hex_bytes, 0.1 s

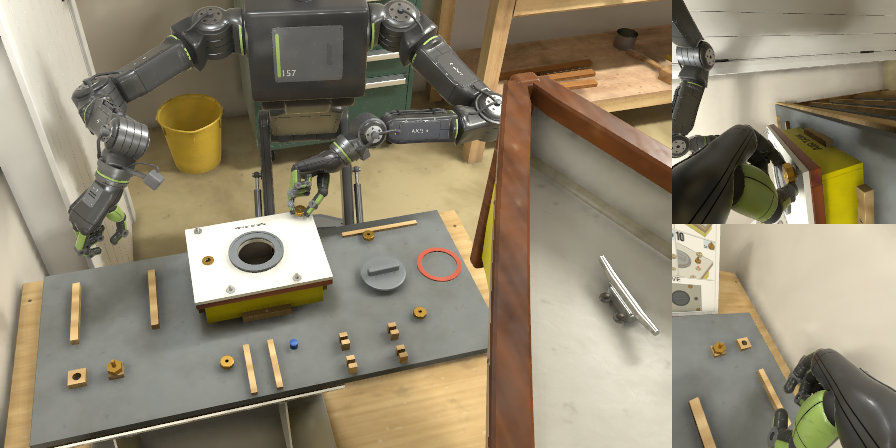R -425 906 851, 0 100 0, -69 0 -73, 10, tips 17 29 107, 17 65 108, 6 43 74, -10 40 66, -21 39 59. L -65 964 1023, -22 61 -76, 96 0 -28, 5, tips 17 -36 122, 15 -66 125, 7 -45 63, -10 -43 56, -22 -42 51. Base. Camera 1095, 1 70 71, 100 -1 0

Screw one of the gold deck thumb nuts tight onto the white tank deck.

80280B808800800800E538008008008008008008008008008008008008008008007FE7FE808800800800FFF7FE8F38737B36A78CD8008008008008008008008008008017FF7FD
